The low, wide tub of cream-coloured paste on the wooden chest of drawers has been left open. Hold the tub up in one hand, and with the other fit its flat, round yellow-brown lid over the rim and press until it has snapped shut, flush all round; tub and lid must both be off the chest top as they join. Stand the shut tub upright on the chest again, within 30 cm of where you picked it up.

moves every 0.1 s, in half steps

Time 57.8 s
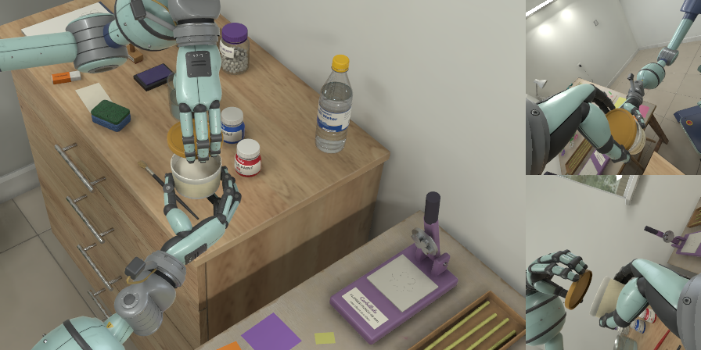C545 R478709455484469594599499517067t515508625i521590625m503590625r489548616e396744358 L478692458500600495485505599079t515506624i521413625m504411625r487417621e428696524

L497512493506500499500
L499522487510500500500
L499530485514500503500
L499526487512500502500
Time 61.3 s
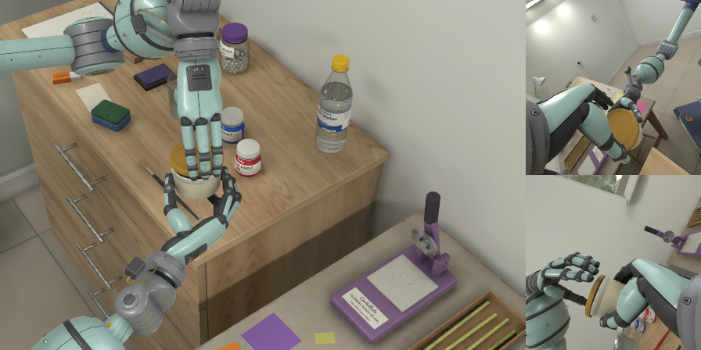C545 R478709455484469594599499517067t514509625i521590625m503590625r489548616e396744358 L478698458501600497485503599095t515508624i521399625m504399625r487398622e426699525

L498516498
L499516496
L497512493
L498506491
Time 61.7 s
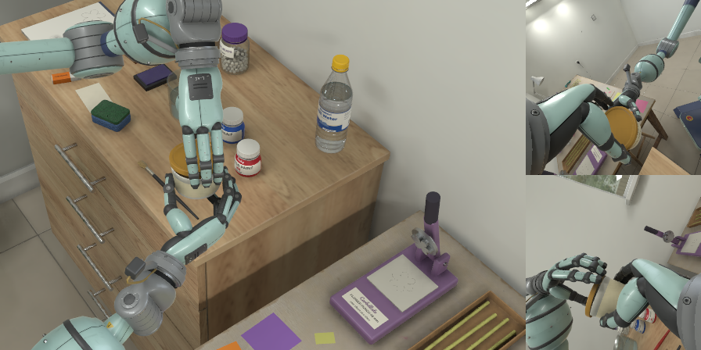C545 R478709455484469594599499517067t514509625i521590625m503590625r489548616e396744358 L479702457501600497485503599095t515508624i521399625m504399625r487398622e426701525

L498500491
L498498491
L497498493
L497498495
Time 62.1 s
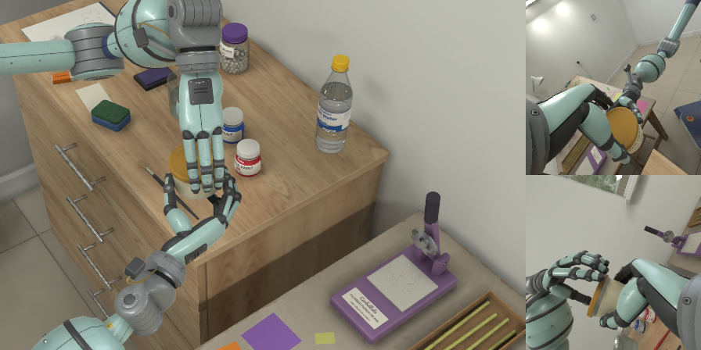C545 R478709455484469594599499517067t514509625i521590625m503590625r489548616e396744358 L479702456501600498485503599095t515508624i521399625m504399625r487398622e426701524

L497498497
hold
Lt501499501
hold
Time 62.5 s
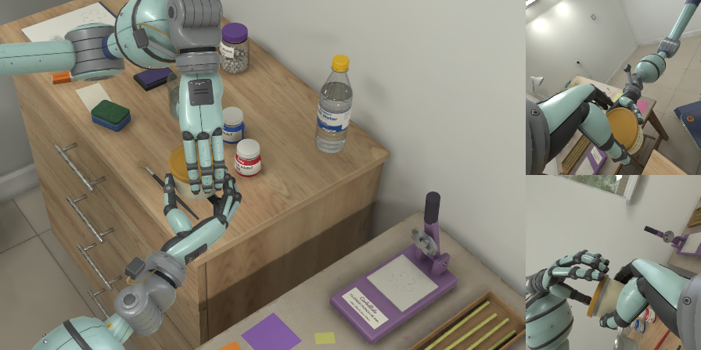C545 R478709455484469594599499517067t515509625i521590625m503590625r489548616e396744358 L479702455501600498485503599096t515509624i521399625m504399625r487398622e426701524

Lt501498501
hold
L496498501t500497501
L495496505
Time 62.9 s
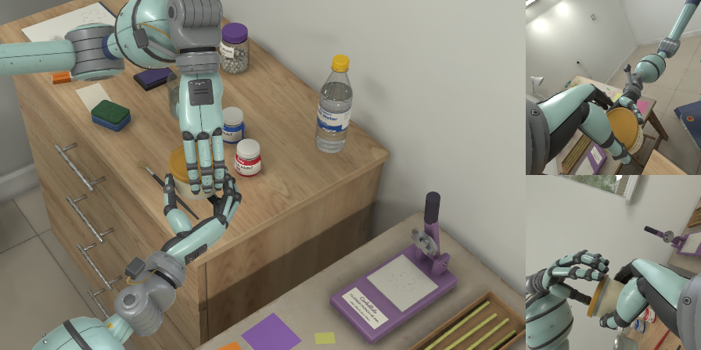C545 R478709455484469594599499517067t514509625i521590625m503590625r489548616e396744358 L479702455501600498485503599095t515509624i521399625m504399625r487398622e426701524

L494492511
L493482513
L493472513t500501500
L494478509
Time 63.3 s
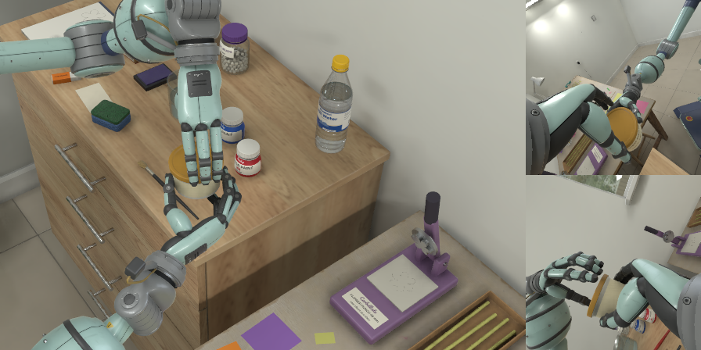C545 R478709455484469594599499517067t515509625i521590625m503590625r489548616e396744358 L478699458501600497485503599094t515507625i521399625m504399625r487398622e426699525

hold
hold
hold
Lt500497500i500504500m500503500r500503500
Lt500494500i500508500m500507500r500507500
